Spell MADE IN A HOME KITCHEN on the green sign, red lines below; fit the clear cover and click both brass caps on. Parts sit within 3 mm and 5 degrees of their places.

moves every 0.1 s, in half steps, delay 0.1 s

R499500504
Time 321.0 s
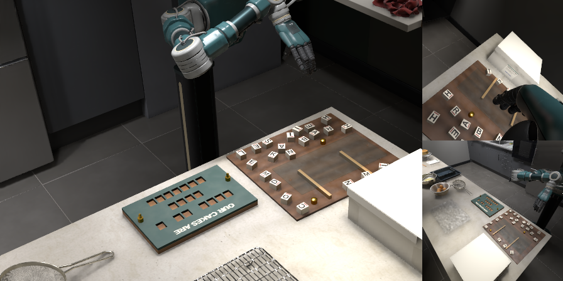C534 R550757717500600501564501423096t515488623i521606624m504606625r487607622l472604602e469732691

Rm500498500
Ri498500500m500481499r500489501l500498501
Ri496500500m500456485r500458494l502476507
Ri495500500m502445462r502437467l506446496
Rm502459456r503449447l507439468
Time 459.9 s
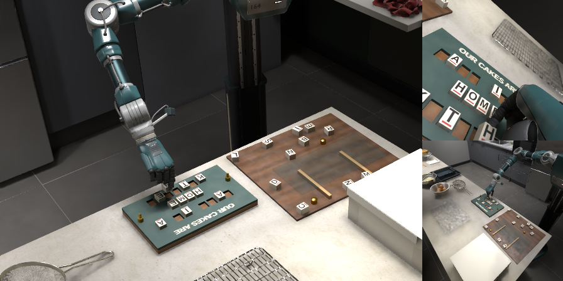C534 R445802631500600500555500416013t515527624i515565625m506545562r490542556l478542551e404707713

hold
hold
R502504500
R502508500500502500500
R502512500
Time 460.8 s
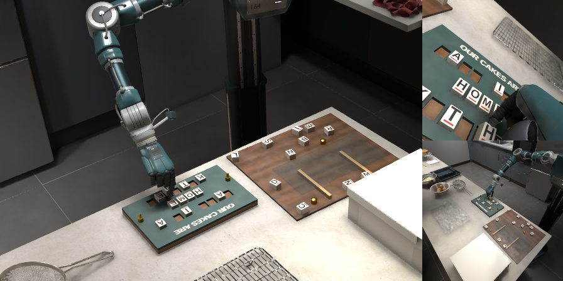C534 R445805631500600500554500416013t515527624i515565625m506545562r490542556l478542551e405709713

R504512503
R504512503
R504510503
hold
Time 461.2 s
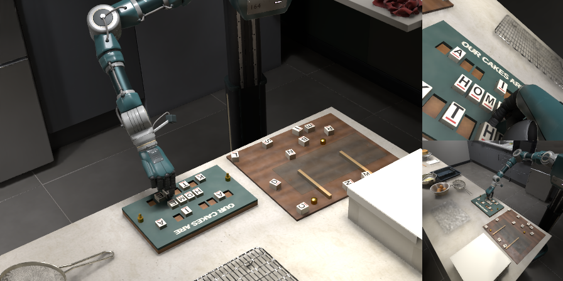C534 R445809631500600500554500416013t515527624i515565625m506545562r490542556l478542551e406712712

hold
Rt501510498i501490498r500501500
R503498505t500503499i500496499
Rt500499500i500501500r500499500
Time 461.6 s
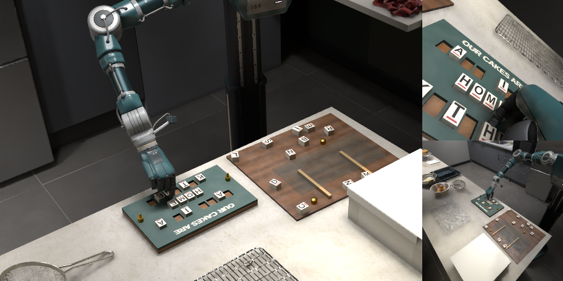C534 R445809631500600500554500416013t515527624i515566626m506545562r490543556l478542551e406712712

R501496504t500498500r500499500
Rt500498500i500501500
R504494503t500498500i500502500
R504494503t500495500i500506500m500500502r500500501l500499501
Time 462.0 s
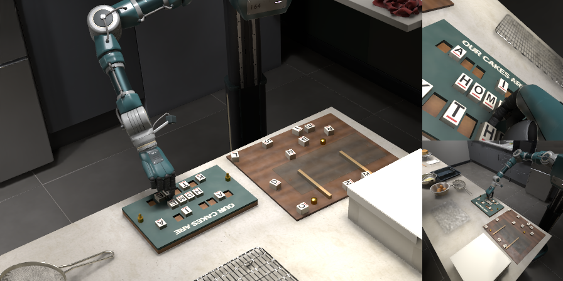C534 R444809631500600500554500416017t515525624i515568626m506545562r490542556l478542551e406711712

R504492503t500494500i500507500m500499506r500498503
R503484505m500498507r500499506l500499504
R507470505500498500500t500498500m500499508l501499503
R516446512500488500500m500500506r500500503l501499506
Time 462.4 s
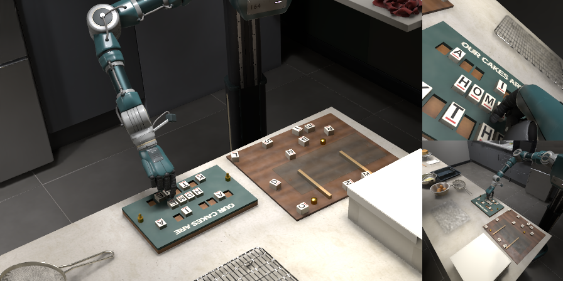C534 R445806631500600500554500416025t515519624i515574626m506543570r490540561l478540554e405709713

R531430523500474500500r500500502l501499504
R547440537498458500500m500500502r500500502l500499504
R562466547500446500500r500500502l500500502
R570488550500440500500m500500501r500500502
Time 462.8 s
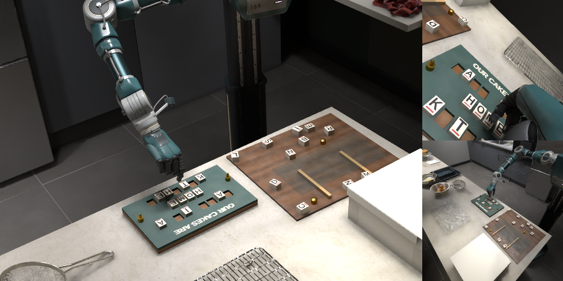C534 R453795637500600499574499433025t515519624i515575626m506543573r490540564l478539559e403704715

R570496548500440500500r500500502
R568500550500440500500e511518481
R568500552500440500500
R568498550500438500500
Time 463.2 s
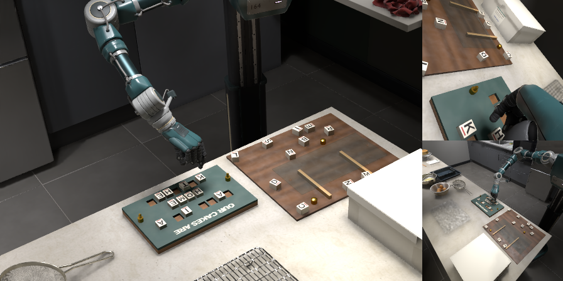C534 R465795646500600499594500465025t515519624i515575626m506543574r490540566l478539559e404706713

R568498552502438500500
R568498550500440500500
R566498550500440500500
R568500550500440500500
